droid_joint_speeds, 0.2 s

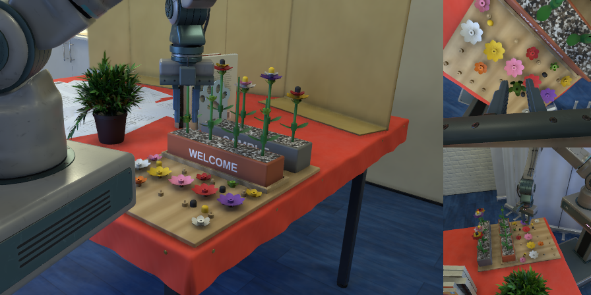R joints -120 -55 -110 123 -67 57 18, 474 -50 169, 0 0 -100, 53 -85 0, 26. Torso joints 563. Base. Camera -351 -485 442, 86 37 -34, 40 -91 4

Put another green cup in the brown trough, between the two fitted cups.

[0.06, 0.15, 0.14, -0.64, 0.55, 0.37, 0.10, 0.78, 0.000, 0.000, 0.000, 0.00]
